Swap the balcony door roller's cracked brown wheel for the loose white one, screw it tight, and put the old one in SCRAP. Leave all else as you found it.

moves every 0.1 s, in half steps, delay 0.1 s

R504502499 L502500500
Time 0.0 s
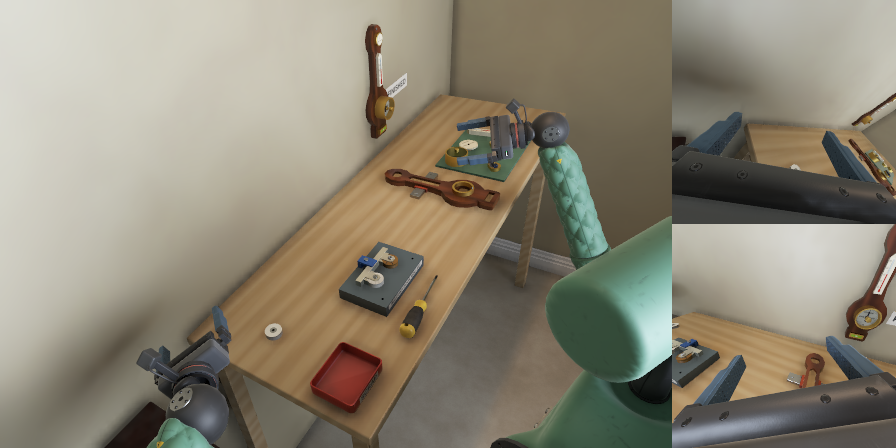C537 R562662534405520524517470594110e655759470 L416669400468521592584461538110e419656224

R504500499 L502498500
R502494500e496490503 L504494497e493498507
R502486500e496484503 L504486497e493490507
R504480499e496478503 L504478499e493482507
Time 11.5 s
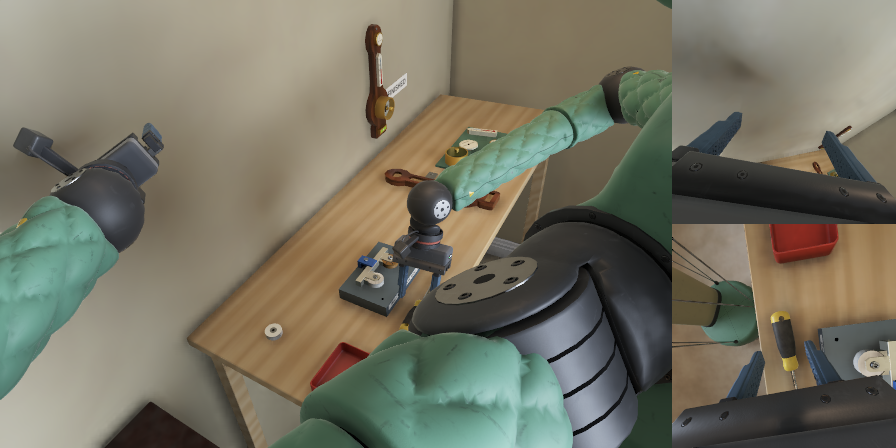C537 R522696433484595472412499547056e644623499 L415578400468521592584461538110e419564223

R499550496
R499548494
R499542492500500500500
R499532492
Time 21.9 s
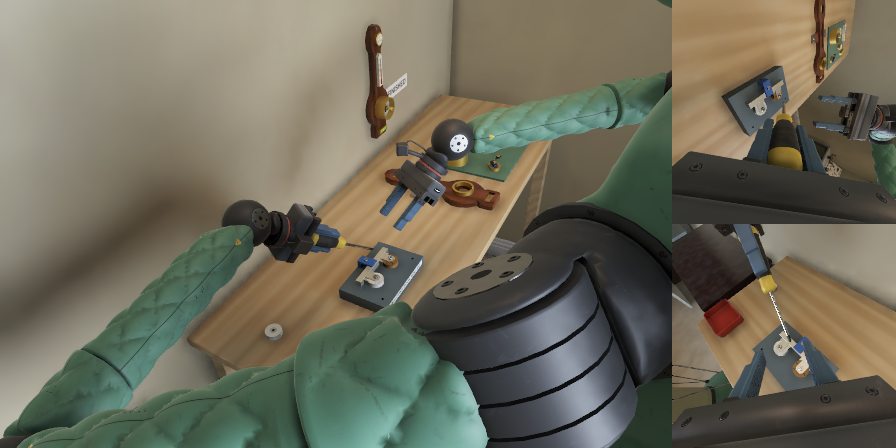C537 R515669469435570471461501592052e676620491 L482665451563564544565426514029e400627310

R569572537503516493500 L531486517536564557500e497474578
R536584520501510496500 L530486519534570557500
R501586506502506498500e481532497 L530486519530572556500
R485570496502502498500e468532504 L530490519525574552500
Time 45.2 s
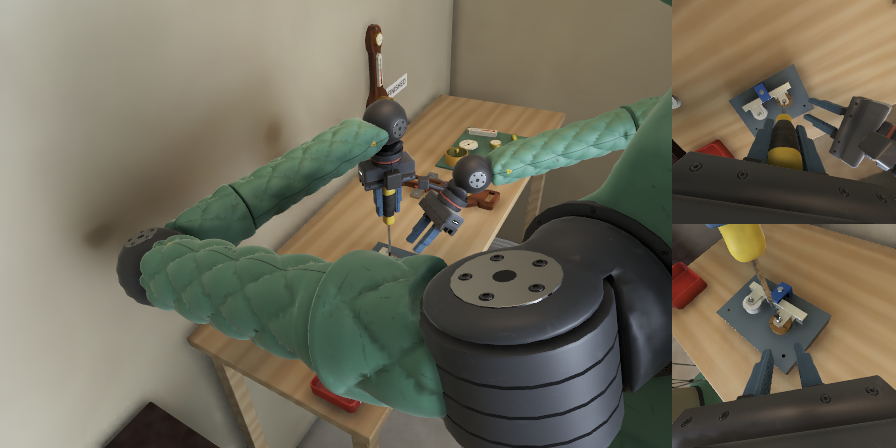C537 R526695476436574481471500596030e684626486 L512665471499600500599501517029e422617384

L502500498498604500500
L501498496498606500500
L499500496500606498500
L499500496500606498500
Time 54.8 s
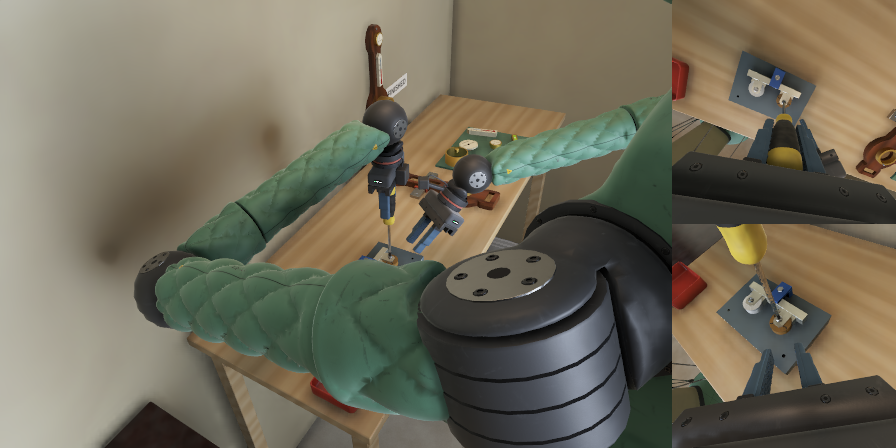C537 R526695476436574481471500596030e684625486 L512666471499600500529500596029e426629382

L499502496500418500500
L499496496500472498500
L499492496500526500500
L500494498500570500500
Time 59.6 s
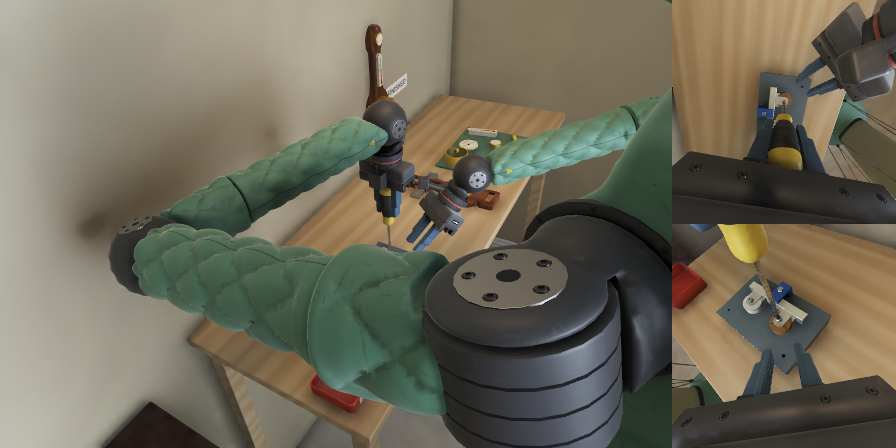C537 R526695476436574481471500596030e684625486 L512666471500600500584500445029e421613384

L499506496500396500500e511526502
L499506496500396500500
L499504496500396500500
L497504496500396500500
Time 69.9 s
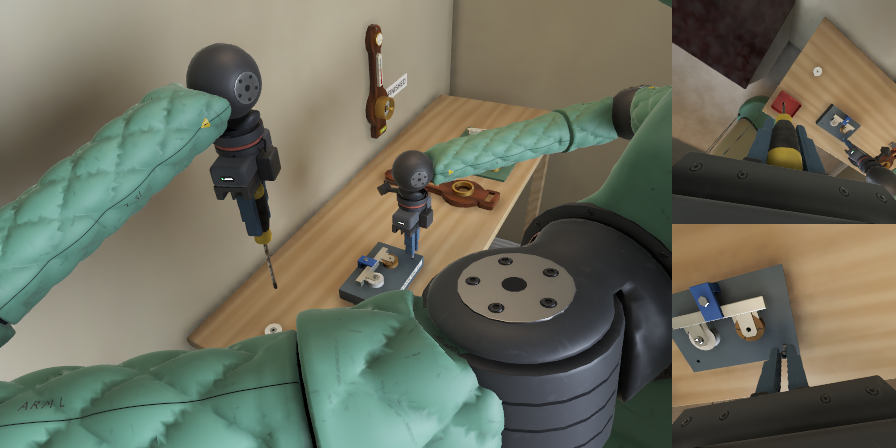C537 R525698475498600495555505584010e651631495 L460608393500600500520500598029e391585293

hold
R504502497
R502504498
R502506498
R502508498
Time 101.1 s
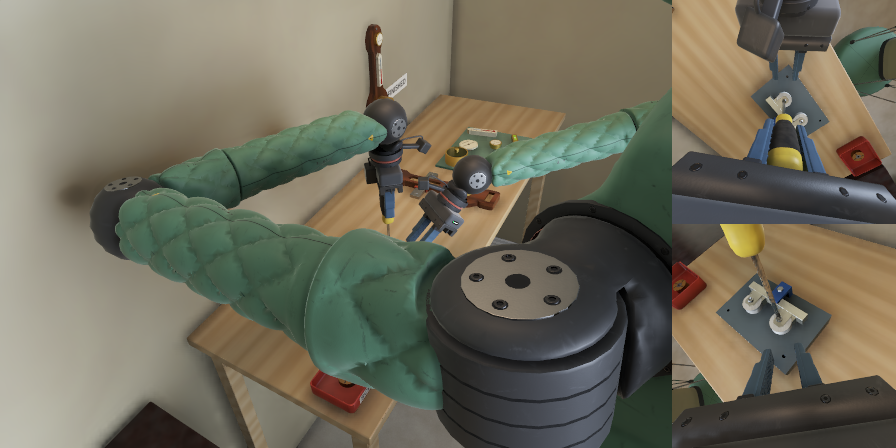C537 R526696476436574481471500596030e684628485 L512665471500600500518500402029e419597387

L502500498500394500500
L500500498502394500500
L499500496502394500500
L497500496502394500500
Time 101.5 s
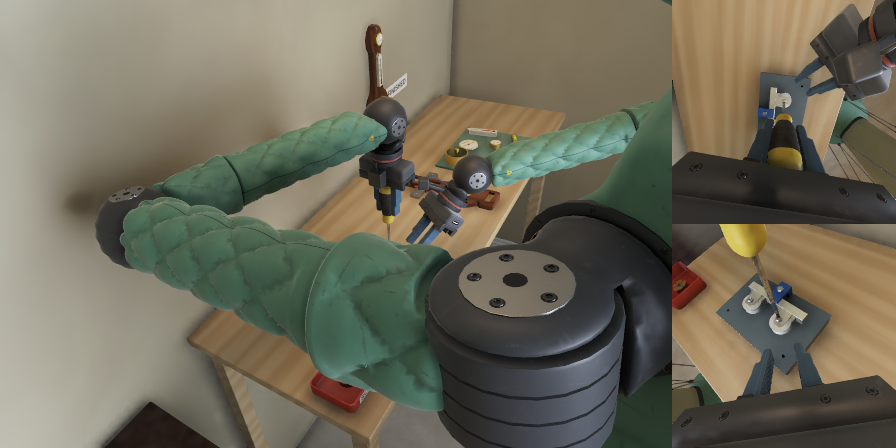C537 R526696476436574481471500596030e684628485 L512665472500600500583500444029e420601387

L499502496500394500500
L500500498500394500500e507518503
L500502498500394500500
L500500498500396500500
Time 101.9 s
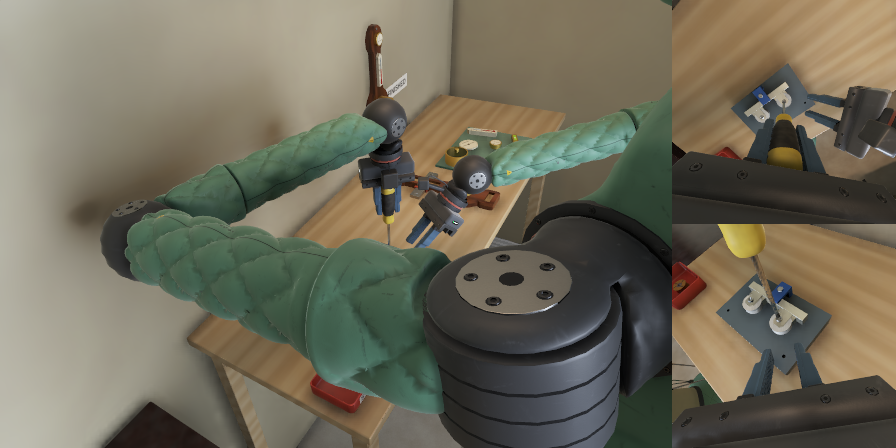C537 R526696476436574481471500596030e684628485 L512665472500600500597500523029e420606386

L499500496500398500500
L499502496502396500500
L497502496502402500500
L497506496500440500500
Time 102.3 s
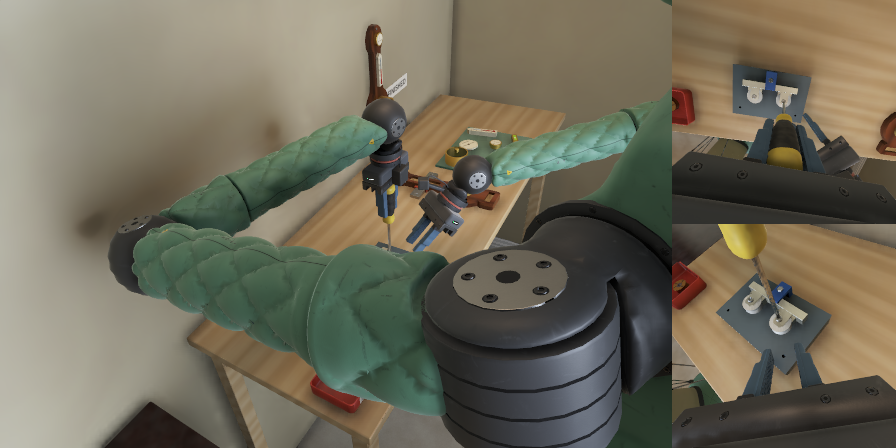C537 R526696476436574481471500596030e684628485 L512665472500600500546500589029e421614384

L499510496
hold
L500504498500500502500
hold
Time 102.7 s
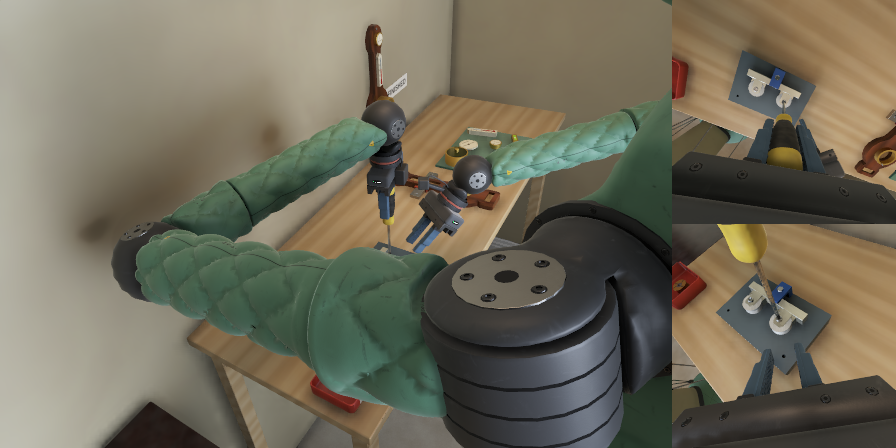C537 R526695476436574481471500596030e684628485 L512666472500600500537500593029e421615384

hold
L499504496502546500500
L499504496500590500500
L500504498500608500500
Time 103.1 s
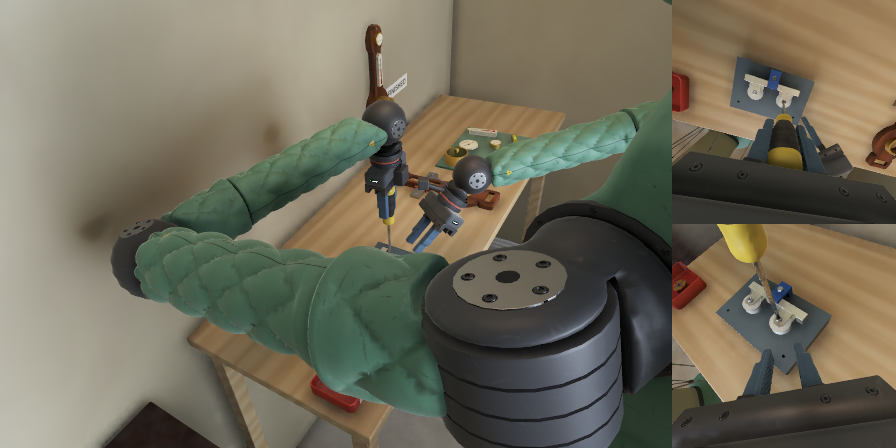C537 R526696476436574481471500596030e684628485 L512666472500600500557500582029e421614384

L500504498500608500500e498468511
L499504496500610500500
L499504496500608502500
L499504496500608502500
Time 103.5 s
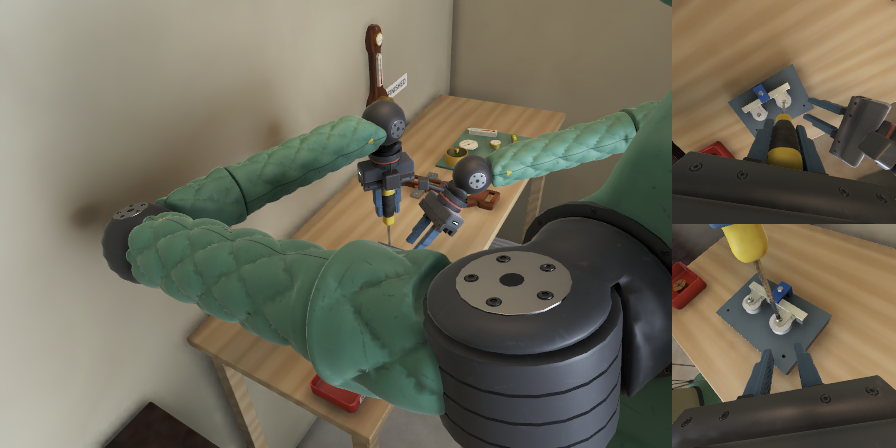C537 R526696476436574481471500596030e684628485 L512666472500600500599500515029e420607385

L499504496500608502500
L499504496500608502500
L499504496500606500500
L499504496500606500500
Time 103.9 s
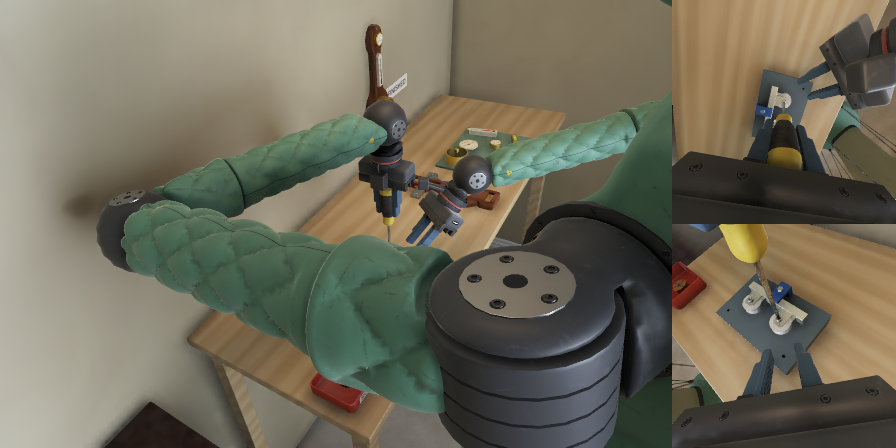C537 R526696476436574481471500596030e684628485 L512666472500600500579500438029e420602386

L499504496500606502500e504474511
L499504496500610502500
L499504496500608502500
L499504496500606502500
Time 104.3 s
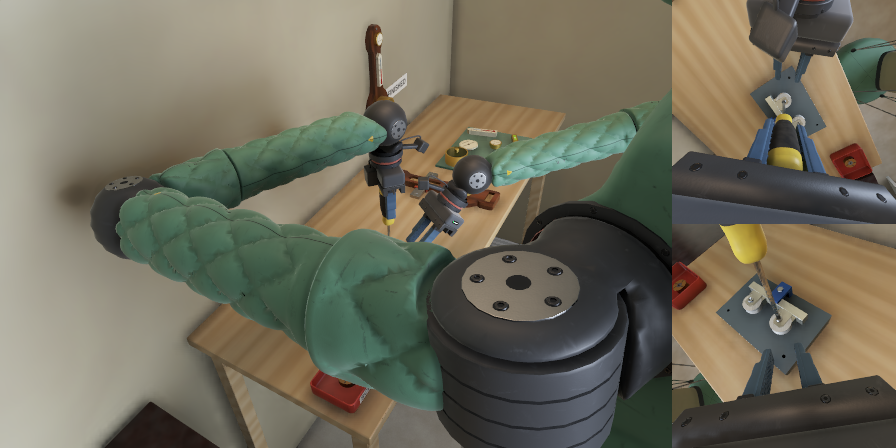C537 R526696476436574481471500596030e684628485 L513666471500600500510500401029e419597387

L497504496500608500500
L497504496500608500500
L497504496500608502500
L499504496500606502500
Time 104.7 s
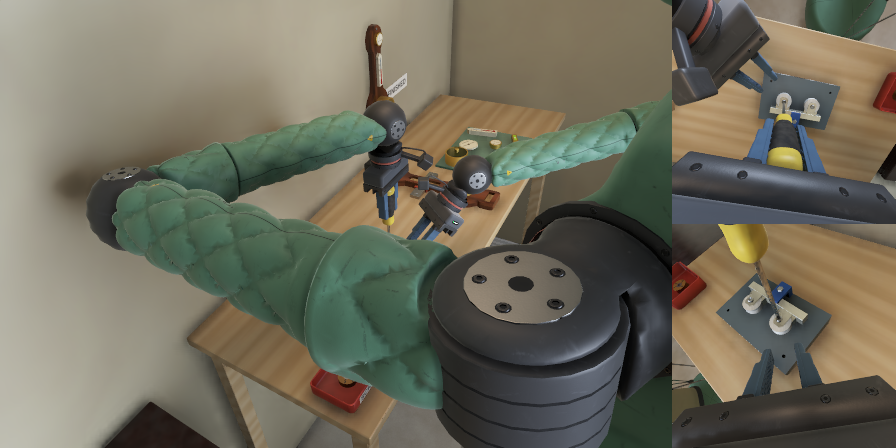C537 R526696476436574481471500596030e684628485 L512666471500600500434500425029e419594388

L498504498500606502500
L498504498500606500500e503480508
L497504496500606500500
L499504496502606502500
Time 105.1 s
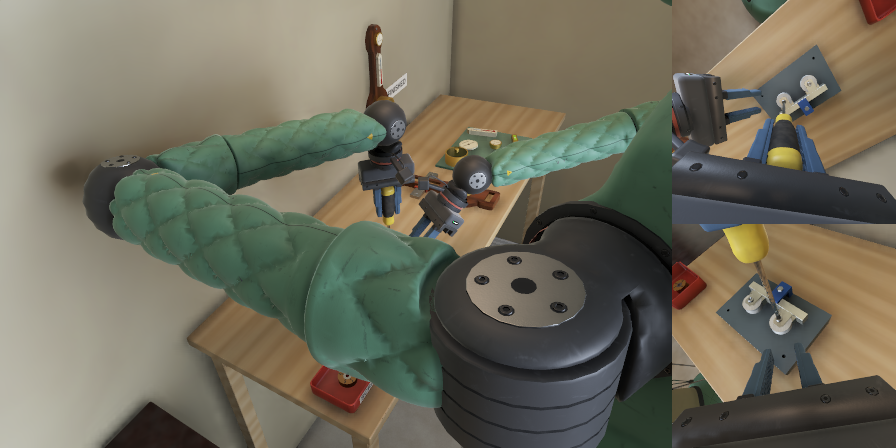C537 R526696476436574481471500596030e684628485 L512666471500600499400500496029e419590389

L499504496502598502500
L498498498500554500500
L498492498500502500500
L500492498500450500500
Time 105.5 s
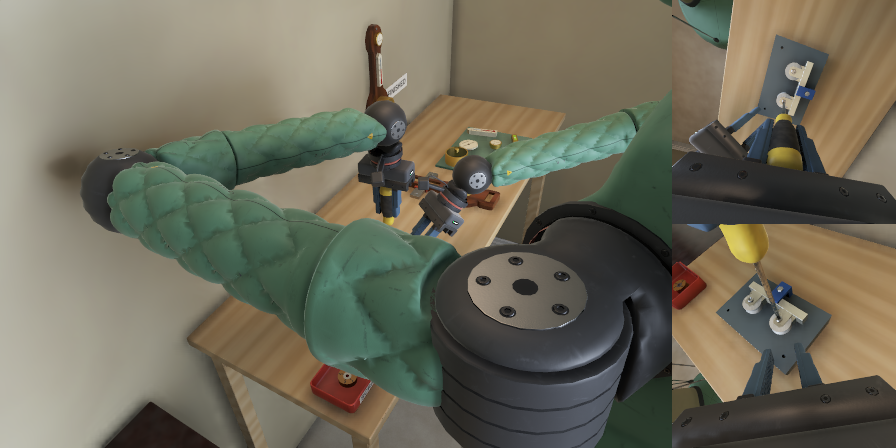C537 R526696476436574481471500596030e684628485 L512666471500600500412500547029e420587389

L501496496502412500500
L501498496502398500500
L499500496500396500500e502512502
L500502498500396500500
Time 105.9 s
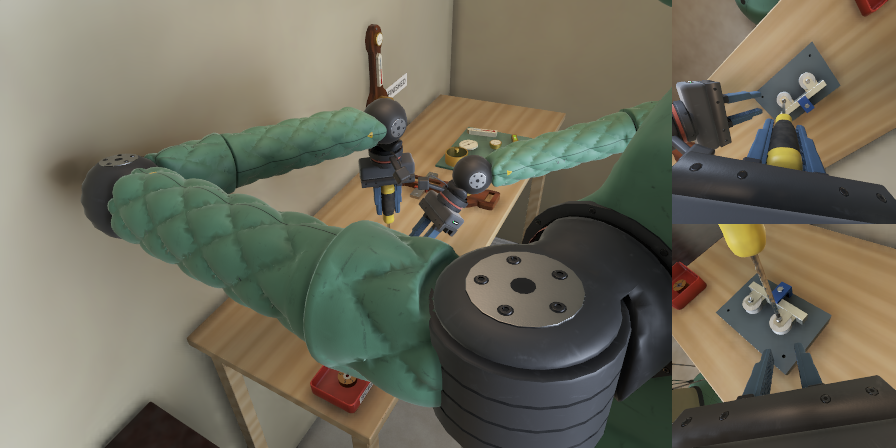C537 R526695476436574481471500596030e684628485 L512665471500600500401500485029e419589388

L500500498500392500500
L500500498502394500500
L500500498502394500500
L501502496500394500500
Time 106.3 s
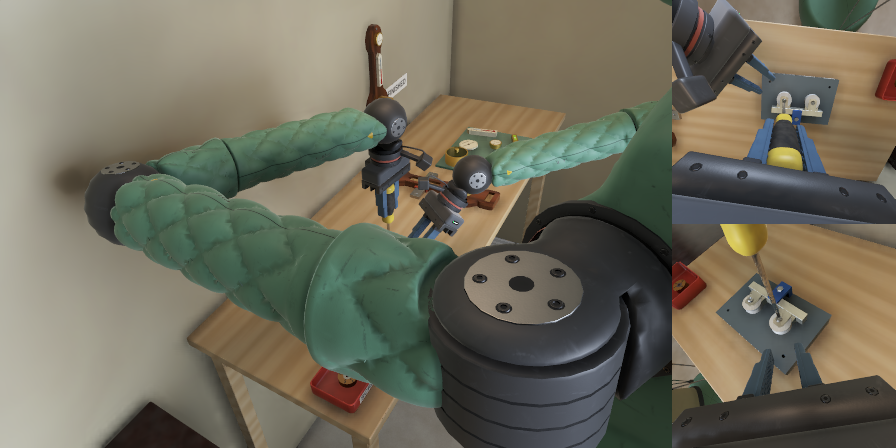C537 R526696476436574481471500596030e684628485 L512665471500600500442500418029e419592388

L500500498500394500500
L500500498502396500500e502514500
L500502498502394500500
L500502498500396500500
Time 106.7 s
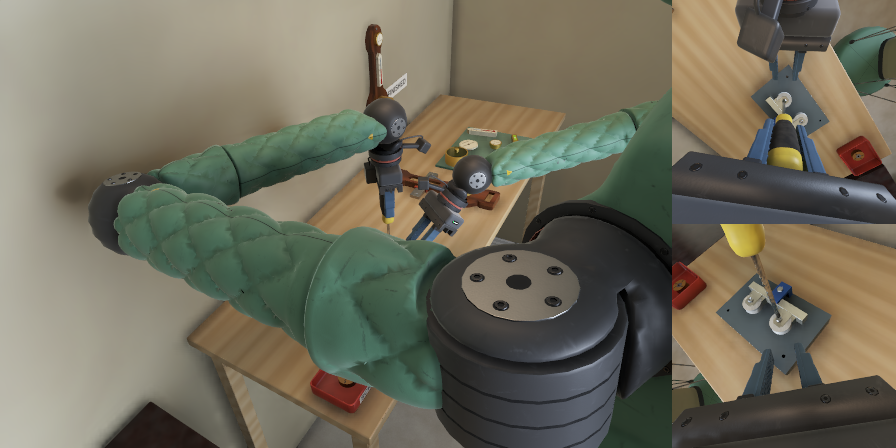C537 R526695476436574481471500596030e684628485 L512665471500600500518500402029e419595387

L500502498500392500500
L500500498502394500500
L499500496502396500500
L499500496500396500500e504518501
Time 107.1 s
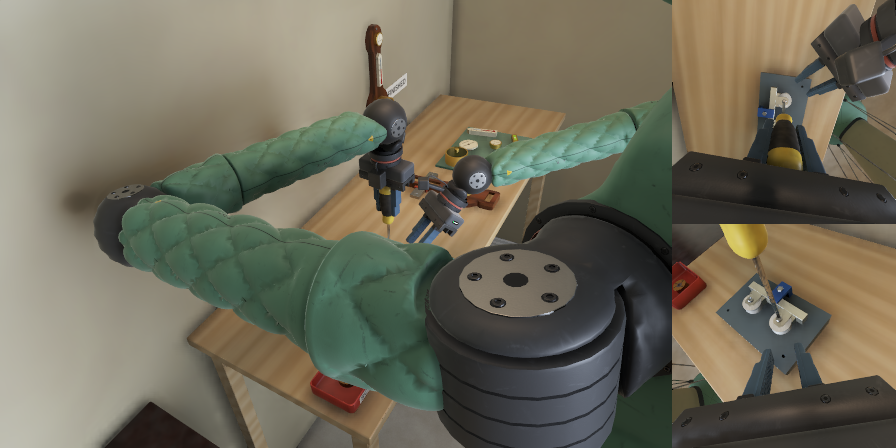C537 R526696476436574481471500596030e684628485 L512665472500600500584500445029e420600387

L499502496500396500500
L500502498500394500500
L500500498500396500500
L499500496500396500500
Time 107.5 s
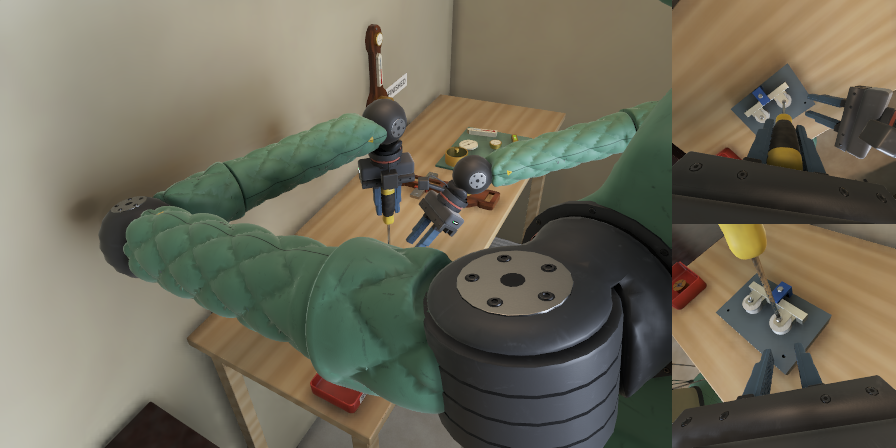C537 R526696476436574481471500596030e684628485 L512665472500600500598500522029e420605386

L499500496502394500500
L497500496502394502500e506522499
L499502496500404500500
L499506496500440500500
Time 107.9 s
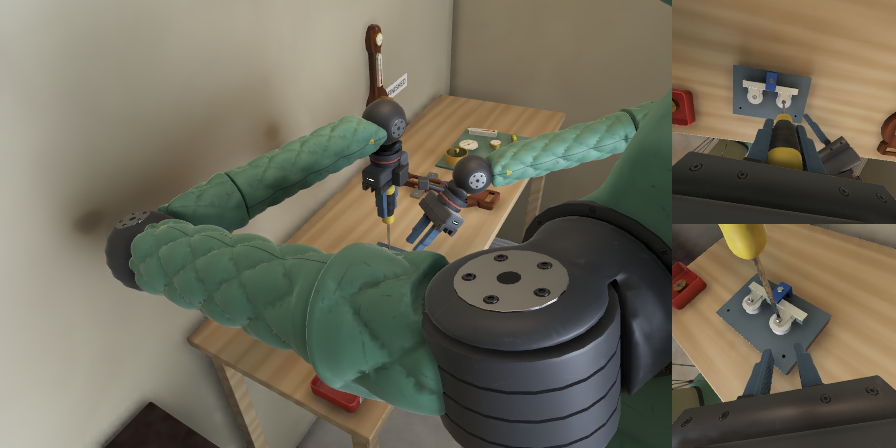C537 R526695476436574481471500596030e684628485 L512665472499600500553500585029e421610385

L499510496500488500500
L500508498500540500500
L500504498500584500500
L500504498500604500500
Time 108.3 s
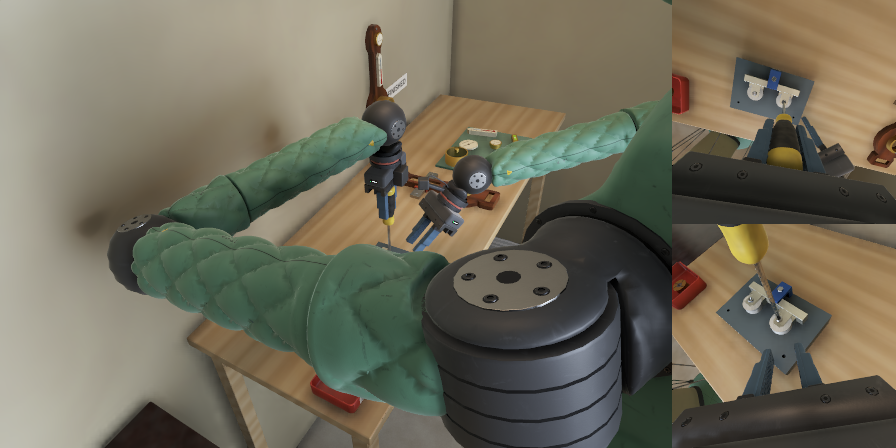C537 R526695476436574481471500596030e684628485 L512666472500600500557500582029e421612384

L500504498500610500500e500472510
L500504498500608502500
L501504496500610502500
L499504496500610502500
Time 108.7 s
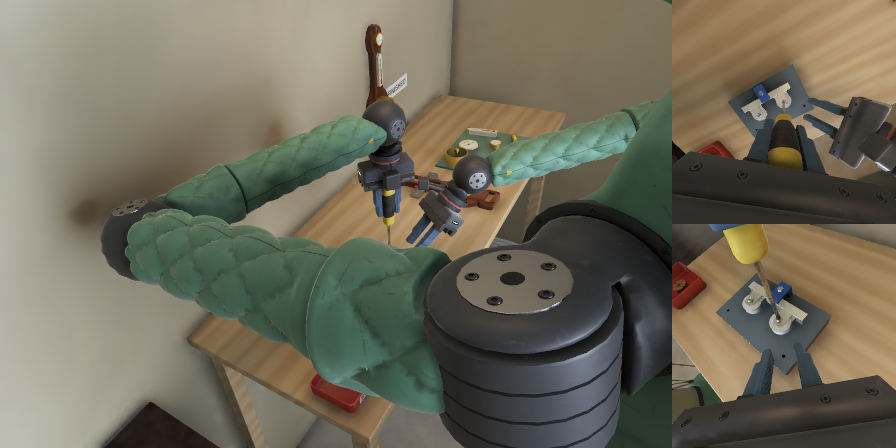C537 R526696476436574481471500596030e684628485 L512666472500600500600500505029e420605386

L499504496500608500500
L499504496500610500500
L499504496500610500500e502474510
L499504496500608502500
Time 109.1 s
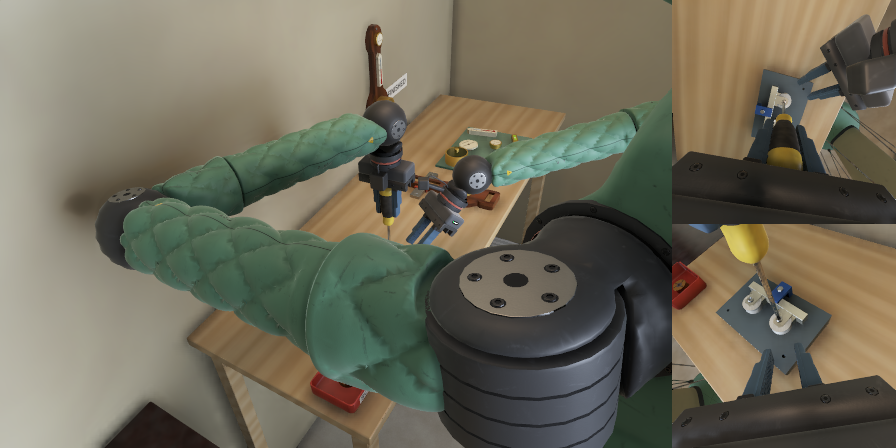C537 R526696476436574481471500596030e684628485 L512666472500600500579500439029e420601386

L499504496500610502500
L499504496500610502500
L499504496500610500500
L497504496500606500500
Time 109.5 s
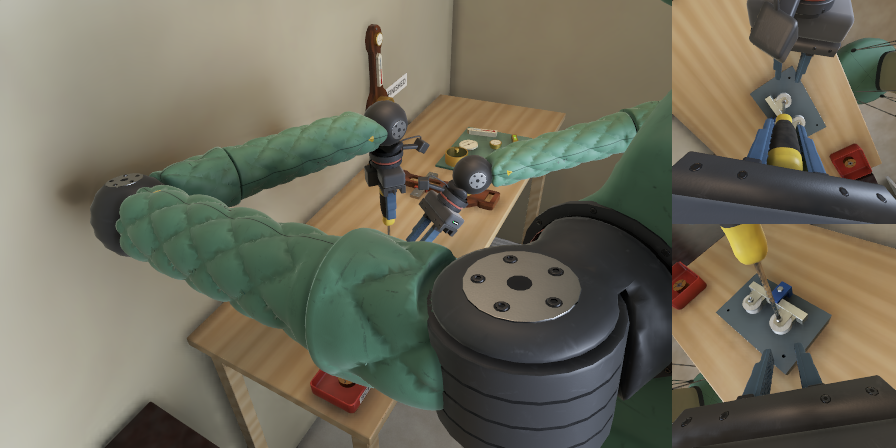C537 R526696476436574481471500596030e684628485 L513666471500600500511500401029e420596388

L497504496500610500500
L499504496500608502500e501480506
L499504496502612502500
L497504496500608502500
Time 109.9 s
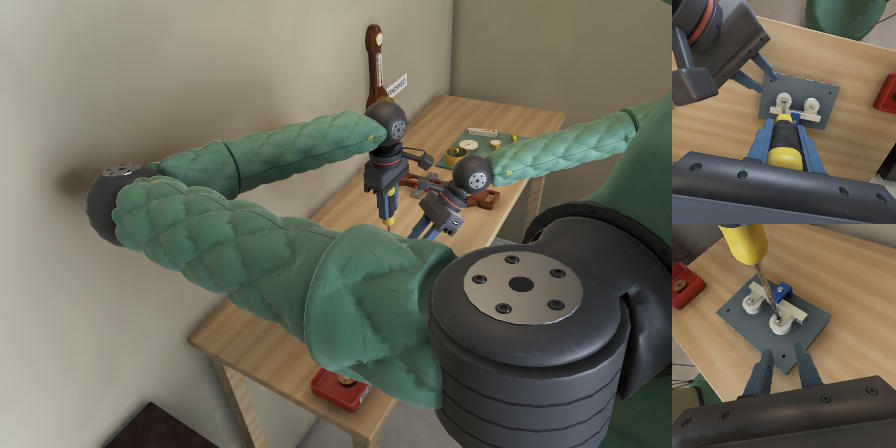C537 R526695476436574481471500596030e684628485 L513666471500600500435500424029e419592388

L498504498500610500500
L498504498500608500500
L497504496502608500500
L497504496502610500500e503482506
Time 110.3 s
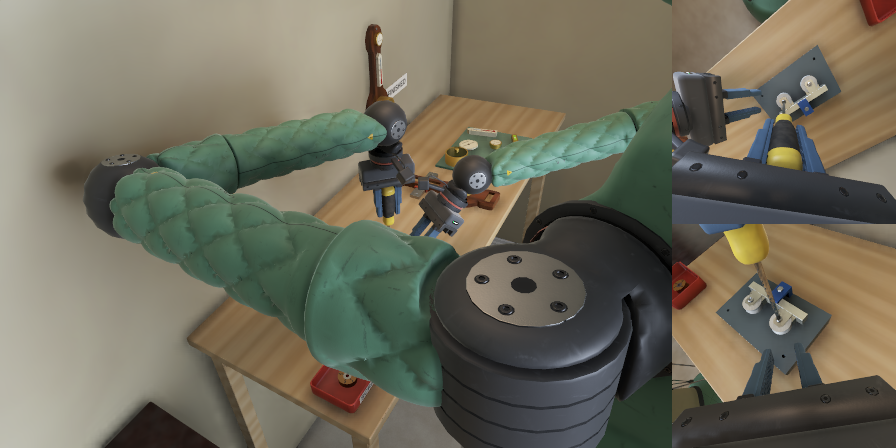C537 R526696476436574481471500596030e684628485 L512666471500600499400500495029e420589389

L497504496500602500500
L500504498500562502500
L499504496502522502500
hold
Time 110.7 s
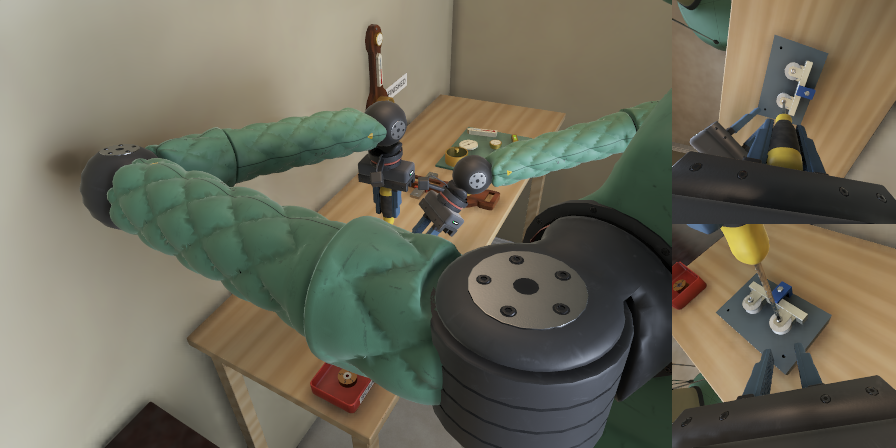C537 R526696476436574481471500596030e684628485 L512666471500600500414500551029e420586390

hold
L498498498500492500500
L500494498500478500500
L499492496500444500500
